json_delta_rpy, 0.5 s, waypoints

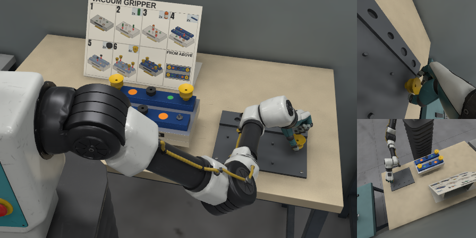R 428 -652 42, -13 -41 -90, 96 -29 0, 29, tips 15 16 124, 15 76 125, 6 43 74, -10 40 66, -21 39 60. Base. Camera -463 -347 938, 73 5 -68, 6 -100 -1

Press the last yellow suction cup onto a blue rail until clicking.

{"arm": {"position": {"x": 0.0, "y": 0.1, "z": -0.1}, "rotation": {"roll": 0.0, "pitch": -0.1, "yaw": 0.0}, "grip": 0.09, "thumb": {"thumb_x": 0.1, "thumb_y": 6.7, "thumb_z": 0.0}, "index": {"index_x": 0.1, "index_y": -8.4, "index_z": 0.1}, "middle": {"middle_x": 0.0, "middle_y": 0.0, "middle_z": 0.1}, "ring": {"ring_x": -0.1, "ring_y": -0.2, "ring_z": -0.4}, "little": {"little_x": 0.3, "little_y": -0.1, "little_z": 0.0}}}
